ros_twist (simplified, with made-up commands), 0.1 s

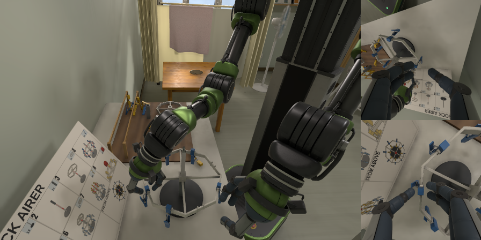R 723 -47 130, -5 -14 -99, -99 10 3, 23, tips 0 -21 146, 12 19 146, -12 19 147. L 661 193 258, 9 -43 -90, 81 55 -18, 28, tips 0 23 145, 12 -22 146, -12 -22 147. Base. Camera 899 302 662, -53 -61 -58, -77 64 3

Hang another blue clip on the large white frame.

right_twist: {linear: {x: 0.000, y: 0.000, z: 0.000}, angular: {x: 0.00, y: 0.00, z: 0.00}}
right_gripper: {position: 0.027}
right_thumb: {thumb_x: 0.000, thumb_y: 0.000, thumb_z: 0.000}
right_index: {index_x: 0.000, index_y: 0.000, index_z: 0.000}
right_middle: {middle_x: 0.000, middle_y: 0.000, middle_z: 0.000}
left_twist: {linear: {x: 0.000, y: 0.000, z: 0.000}, angular: {x: 0.00, y: 0.00, z: 0.00}}
left_gripper: {position: 0.028}
left_thumb: {thumb_x: 0.000, thumb_y: 0.000, thumb_z: 0.000}
left_index: {index_x: 0.000, index_y: 0.000, index_z: 0.000}
left_middle: {middle_x: 0.000, middle_y: 0.000, middle_z: 0.000}
cmd_vel: {linear: {x: 0.000, y: 0.000}, angular: {z: 0.00}}
